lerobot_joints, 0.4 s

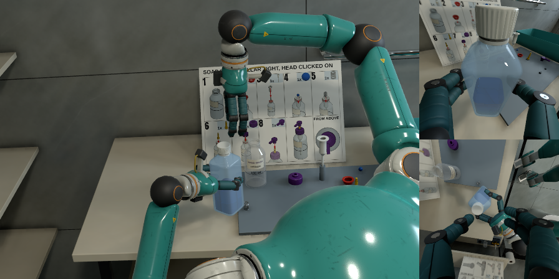R joints 154 60 -86 93 -57 98 93, 466 -85 1106, 7 4 -100, -90 43 -5, 53, tips 0 -36 145, 12 35 146, -12 35 146. L joints 66 23 -16 116 -119 69 -101, 512 -86 937, 29 -89 -34, -95 -31 1, 56, tips 0 38 145, 12 -35 146, -12 -35 146. Torso joints 356. Base. Camera -578 674 1768, 73 -48 -48, -58 -81 -7
{"right_j1.pos": 154.3, "right_j2.pos": 60.1, "right_j3.pos": -86.0, "right_j4.pos": 92.9, "right_j5.pos": -56.6, "right_j6.pos": 98.4, "right_j7.pos": 93.4, "right_grip.pos": 42, "right_thumb_x.pos": 0.0, "right_thumb_y.pos": -35.9, "right_thumb_z.pos": 145.3, "right_index_x.pos": 11.5, "right_index_y.pos": 34.6, "right_index_z.pos": 146.3, "right_middle_x.pos": -11.5, "right_middle_y.pos": 34.6, "right_middle_z.pos": 146.3, "left_j1.pos": 66.0, "left_j2.pos": 22.6, "left_j3.pos": -16.3, "left_j4.pos": 116.5, "left_j5.pos": -119.2, "left_j6.pos": 69.2, "left_j7.pos": -100.7, "left_grip.pos": 44, "left_thumb_x.pos": 0.0, "left_thumb_y.pos": 37.7, "left_thumb_z.pos": 144.8, "left_index_x.pos": 11.5, "left_index_y.pos": -34.9, "left_index_z.pos": 146.1, "left_middle_x.pos": -11.5, "left_middle_y.pos": -35.2, "left_middle_z.pos": 146.2, "t1.pos": 356.0, "forward.pos": 0.0, "left.pos": 0.0, "turn_left.pos": 0.0}

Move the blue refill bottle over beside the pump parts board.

{"right_j1.pos": 157.0, "right_j2.pos": 55.9, "right_j3.pos": -95.7, "right_j4.pos": 84.8, "right_j5.pos": -53.5, "right_j6.pos": 97.2, "right_j7.pos": 129.0, "right_grip.pos": 42, "right_thumb_x.pos": 0.0, "right_thumb_y.pos": -35.8, "right_thumb_z.pos": 145.4, "right_index_x.pos": 11.5, "right_index_y.pos": 35.0, "right_index_z.pos": 146.3, "right_middle_x.pos": -11.5, "right_middle_y.pos": 35.0, "right_middle_z.pos": 146.3, "left_j1.pos": 66.0, "left_j2.pos": 22.7, "left_j3.pos": -16.2, "left_j4.pos": 116.4, "left_j5.pos": -119.1, "left_j6.pos": 69.3, "left_j7.pos": -100.8, "left_grip.pos": 33, "left_thumb_x.pos": 0.0, "left_thumb_y.pos": -0.4, "left_thumb_z.pos": 131.2, "left_index_x.pos": 11.5, "left_index_y.pos": -2.6, "left_index_z.pos": 136.6, "left_middle_x.pos": -11.5, "left_middle_y.pos": -5.2, "left_middle_z.pos": 138.0, "t1.pos": 356.1, "forward.pos": 0.0, "left.pos": 0.2, "turn_left.pos": 0.0}
